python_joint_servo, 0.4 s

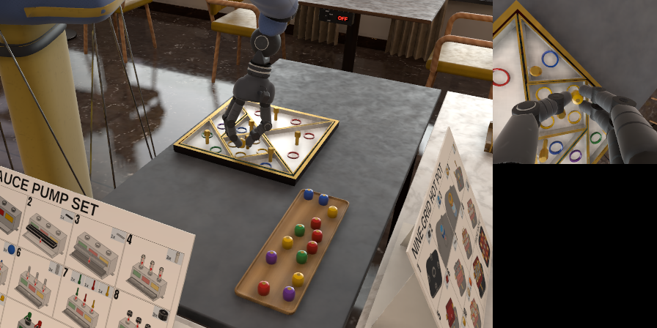R joints 90 43 -123 117 -73 -8 -34, 540 -304 65, -18 -18 -97, -94 -27 22, 11, tips 0 -17 176, 15 16 178, -15 18 178. Torso joints 830. Base. Camera 589 -1496 737, -3 85 -53, 100 5 2
arm.servo_j([1.564, 0.742, -2.155, 2.036, -1.270, -0.148, -0.590])
arm.gripper.move(0.011)
arm.move_thumb(0.000, -0.017, 0.176)
arm.move_index(0.015, 0.016, 0.178)
arm.move_middle(-0.015, 0.018, 0.178)
torso.move(0.830)
base.move(0.000, 0.000, 0.000)

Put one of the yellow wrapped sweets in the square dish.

arm.servo_j([1.539, 0.732, -2.157, 2.017, -1.256, -0.164, -0.597])
arm.gripper.move(0.000)
arm.move_thumb(0.000, -0.008, 0.174)
arm.move_index(0.015, 0.011, 0.176)
arm.move_middle(-0.015, 0.011, 0.176)
